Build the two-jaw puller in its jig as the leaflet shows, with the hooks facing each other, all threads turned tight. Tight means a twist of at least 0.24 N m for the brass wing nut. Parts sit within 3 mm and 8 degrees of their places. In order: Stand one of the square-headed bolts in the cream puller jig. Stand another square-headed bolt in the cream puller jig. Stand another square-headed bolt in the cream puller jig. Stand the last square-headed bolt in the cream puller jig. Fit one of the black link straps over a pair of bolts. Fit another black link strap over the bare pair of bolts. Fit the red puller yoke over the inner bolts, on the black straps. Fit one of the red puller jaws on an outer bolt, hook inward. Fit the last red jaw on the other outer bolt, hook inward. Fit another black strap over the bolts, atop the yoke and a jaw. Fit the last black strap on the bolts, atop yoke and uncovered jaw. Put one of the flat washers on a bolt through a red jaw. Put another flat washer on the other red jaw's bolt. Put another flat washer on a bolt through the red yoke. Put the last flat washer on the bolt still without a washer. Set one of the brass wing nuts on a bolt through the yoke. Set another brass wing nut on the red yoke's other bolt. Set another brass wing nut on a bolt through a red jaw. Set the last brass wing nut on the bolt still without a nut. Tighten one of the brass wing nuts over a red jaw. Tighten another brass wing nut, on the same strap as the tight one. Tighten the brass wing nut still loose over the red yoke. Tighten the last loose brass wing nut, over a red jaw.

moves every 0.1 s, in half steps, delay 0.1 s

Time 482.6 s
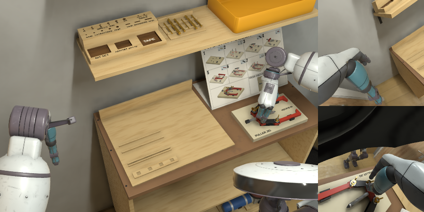C546 R608775504500600500451500413006t522539653i523578655m509554593e704725463 L414714426500600500539500408119t522514652i530370654m506370654e414724308

R503500500500592500500
R504498499501606501500
R504500499501606501500i500499500e576512421 Le501500499
R501500499500600503500
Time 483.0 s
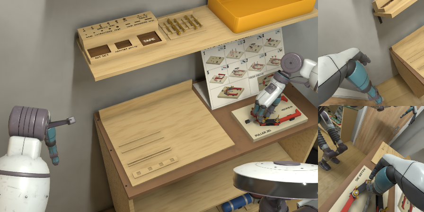C546 R609775504502600500406502467007t521539653i523578655m509554593e718727449 L414714426500600500539500408119t522514652i530370654m506370654e414724308

R499500499501592504500i500498499
R500498500503586503500
R501498499503580503500
R501498499503576503500
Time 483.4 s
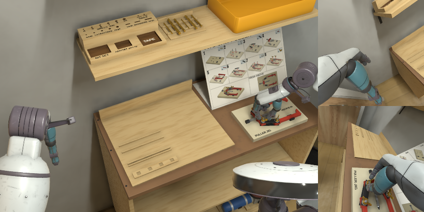C546 R608775504501600499405501530007t521539653i524577655m509554593e727730438 L414714426500600500539500408119t522514652i530370654m506370654e414724308

R500498500503576500500
R499500499503576500500e506496486
R499500499503578500500
R499498499503578500500
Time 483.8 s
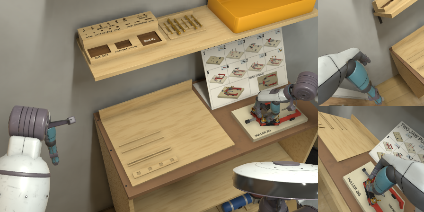C546 R609775504500600499441501581007t521538653i524577655m509554593e729730436 L414714426500600500539500408119t522514652i530370654m506370654e414723308

R499500499501580499500
R497500500501584499500
R499500501501590499500
R497498500503594497500t502501499
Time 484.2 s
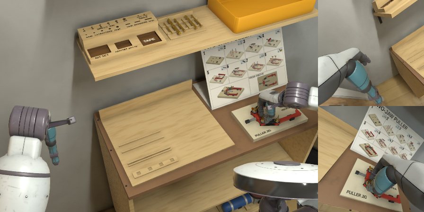C546 R609775504499600499501501600007t521538653i524577655m509554593e722727444 L414714426500600500539500408119t522514652i530370654m506370654e414723308

R497498500501598496500e417466586
R497500500499602496500t502502499e404456588
R497500500500606494500i500500501e398458585
R497498500500586494500t502502500
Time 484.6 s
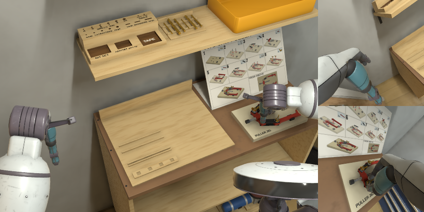C546 R608775504498600500568501573007t521539653i523577655m509554593e705720461 L414714426500600500539500408119t522514652i530370654m506370654e414724308

R499498501500546494500
hold
Ri500500499
R500500500t502502500
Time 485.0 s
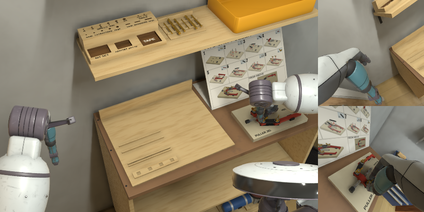C546 R608775504500600500576500564006t521539653i524577655m509554593e699719465 L414714426500600500539500408119t522514652i530370654m506370654e414724308

hold
hold
hold
R500496500500484500500t502501500
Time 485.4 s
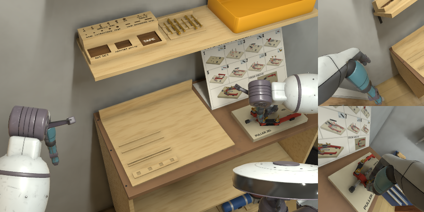C546 R608775504500600500576500566006t522539653i524577655m509554593e699719465 L414714426500600500539500408119t522514652i530370654m506370654e414724308

R500490500500468500500
R500480500501462501500
R501476501501460501500
R501486499499460501500t499500500
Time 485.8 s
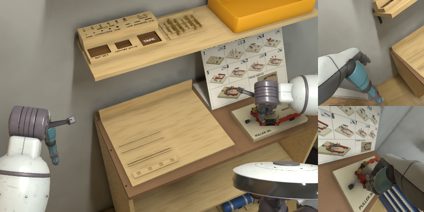C546 R608771504501600500554499584005t523540653i524577655m509554593e705720461 L414714426500600500539500408119t522514652i530370654m506370654e414724308

R503496500499456501500t498499500e544508463
R503500500500434503500
R503500500500412503500
R503500497500404503500e579534418
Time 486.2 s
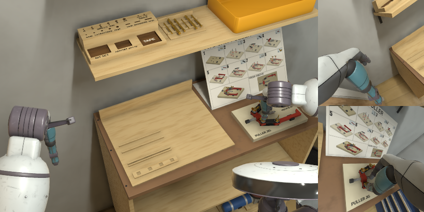C546 R608771504502600499503501600006t522539653i524577655m509554593e717724450 L414714426500600500539500408119t522514652i530370654m506370654e414724308

R503500500500406503500
R501500501500412506500
R500502500500418506500
R501500501499420504500
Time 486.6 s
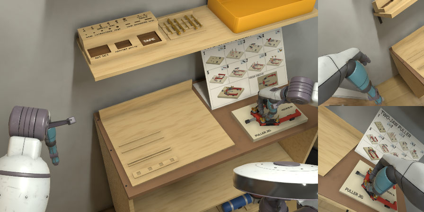C546 R608771504502600500448501586006t521539653i524577655m509554593e728729438 L414714426500600500539500408119t522514652i530370654m506370654e414724308

R501500501499420504500
R501500501499422504500
R501500501497424503500e493496507
R499500501497422503500
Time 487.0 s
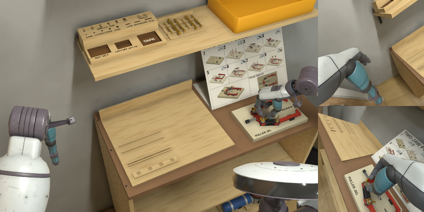C546 R609771504501600501410501543006t521539653i524577655m509554593e729730436 L414714426500600500539500408119t522514652i530370654m506370654e414724308

R499502501497420503500
R500502500496414501500e465488548 Le501500501
R499500501497408500500
R499498501497404500500
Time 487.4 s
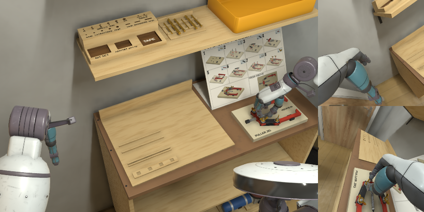C546 R609771504499600502404500472006t521539653i524577655m509554593e722728445 L414714426500600500539500408119t522514652i530370654m506370654e414723308

R497502500496400499500e431486578
R497502500496396499500
R497500500497396497500e415484576
R497508500497422497500 Le499506504
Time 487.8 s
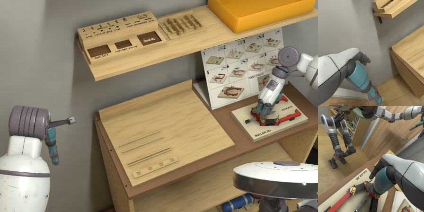C546 R609771504498600501442500418006t521539653i524577655m509554593e707726460 L414714426500600500539500408119t522514652i530370654m506370654e414723307

R497520500499464496500
R501526499499490496500
R501516499
R501506499499528499500e519496485
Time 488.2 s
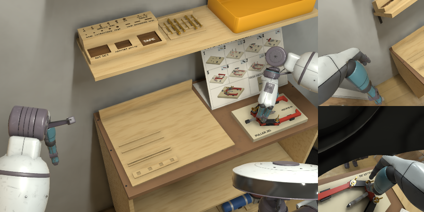C546 R608775504500600500455500411006t521539653i524577655m509554593e703727464 L414714426500600500539500408119t522514652i530370654m506370654e414724308

R499502499499572499500
R501500499500598500500
R504500499501606501500
R503498500501604501500e575508422 Le501500499
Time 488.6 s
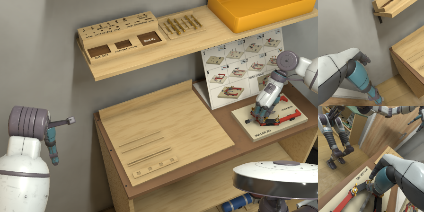C546 R609775504502600500412501453007t521539653i524577655m509554593e716729452 L414714426500600500539500408119t522514652i530370654m506370654e414723308

R501498499503598503500
R500498500503592503500i500499500
R500498500503584503500t501500500
R501498499503578503500
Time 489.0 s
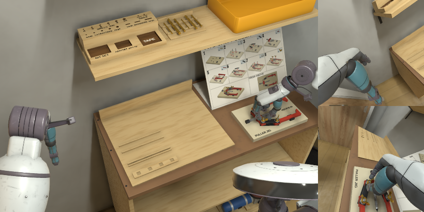C546 R609775504501600499402502519007t521538653i524577655m509554593e726730440 L414714426500600500539500408119t522514652i530370654m506370654e414723308

R501498499503576503500
R500498500501576501500t502501500
R499498499503576500500i500499500
R499498499503578500500e496492504
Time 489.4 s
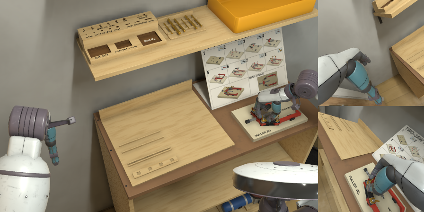C546 R609775504500600499432501573007t521538653i524577655m509554593e729732435 L414714426500600500539500408119t522514652i530370654m506370654e414723308

R499498499503580500500 Le499504504
R500498500503580500500e475480532 Le500506503
R499500501501584499500
R499498501500590497500
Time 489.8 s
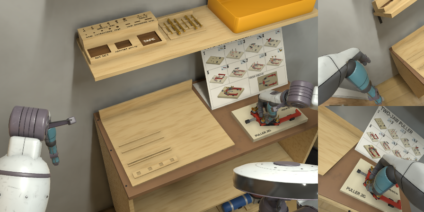C546 R609775504499600499487501599007t522538653i524577655m509554593e725728441 L414714426500600500539500408119t522514652i530370654m506370654e414724308

R497500500501598496500t501502500e429466582
R497500500501604496500
R497500500501606496500e402462589
R497500500500606494500i499499500
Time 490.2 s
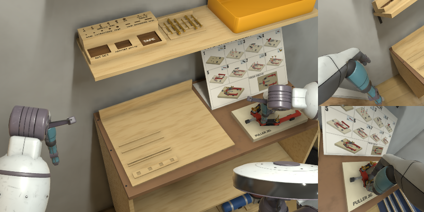C546 R609775504498600500550501586006t521539653i524577655m509554593e709722458 L414714426500600500539500408119t522514652i530370654m506370654e414724308

R499498501500576494500
R499500501500534494500
hold
Ri500501500
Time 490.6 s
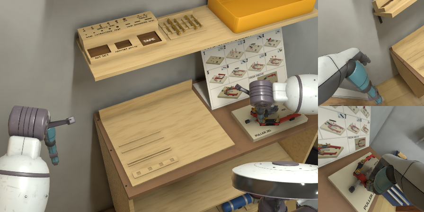C546 R609775504500600501577500564006t521539653i523576655m509554593e700720465 L414714426500600500539500408119t522514652i530370654m506370654e414724308

hold
hold
R500496500500484500500e512474486
R501490501500468500500
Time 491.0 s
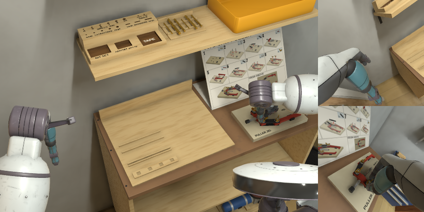C546 R608775504500600500574500568006t521539653i524577655m509554593e700718464 L414714426500600500539500408119t522514652i530370654m506370654e414724308

R500478500500462500500
R501478499499456501500t501501499
R501486501499434501500t499500500
R501496501500410503500t499499500
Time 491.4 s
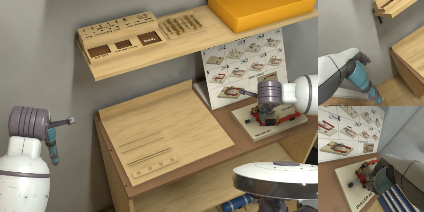C546 R608771504501600499536500593005t522540653i524577655m509554593e709719457 L413714426500600500539500408119t522514652i530370654m506370654e414724308

R501500499500402503500
R504498499500402503500e576536418
R503500500500408506500
R500500500500414506500
